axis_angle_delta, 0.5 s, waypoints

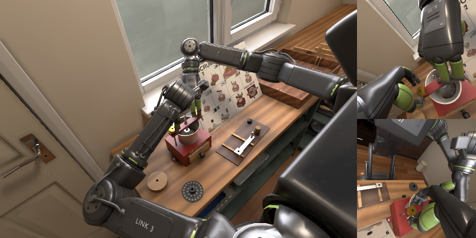R 493 -59 196, 0 0 -100, -70 71 0, 39, tips 15 20 124, 24 73 125, 7 74 125, -10 40 66, -21 39 60. L 493 65 196, 0 0 -100, -100 0 0, 39, tips 15 -20 125, 24 -74 125, 6 -74 125, -10 -40 67, -21 -39 59. Base. Camera 63 296 682, 62 -38 -69, -62 -77 -13

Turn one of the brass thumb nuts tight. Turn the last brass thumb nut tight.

right position: 0.0 0.0 -1.6; rotation: 0.92 -0.39 0.00 0.5; gripper: 2.3; thumb: 0.0 0.9 0.0; index: -0.1 -0.7 -0.1; middle: 0.0 -0.7 -0.1; ring: 0.0 0.0 0.0; little: 0.1 0.0 -0.1
left position: 0.1 0.0 -1.6; rotation: -0.45 -0.89 0.05 0.5; gripper: 0.8; thumb: 0.0 -1.4 -0.2; index: -0.1 0.9 -0.2; middle: 0.0 0.9 -0.2; ring: 0.0 0.0 -0.3; little: 0.0 0.0 -0.2
base: 0.0 0.0 0.0
